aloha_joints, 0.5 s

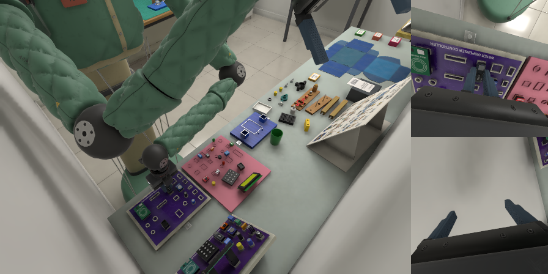R joints 67 -4 -49 93 -4 -116 -41, 863 151 1493, 78 -27 -57, -58 4 -81, 110. L joints 33 21 -78 104 36 -90 82, 507 -73 827, 0 0 -100, -9 100 0, 17. Torso joints 945. Camera 982 -190 1649, -53 37 -76, 63 78 -6
[0.574, 0.372, -1.359, 1.813, 0.627, -1.579, 1.424, 0.16, 1.170, -0.078, -0.851, 1.622, -0.070, -2.030, -0.712, 1.00, 0.945]

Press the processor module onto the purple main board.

[0.568, 0.370, -1.373, 1.776, 0.620, -1.542, 1.414, 0.00, 1.170, -0.077, -0.849, 1.616, -0.068, -2.025, -0.713, 1.00, 0.944]
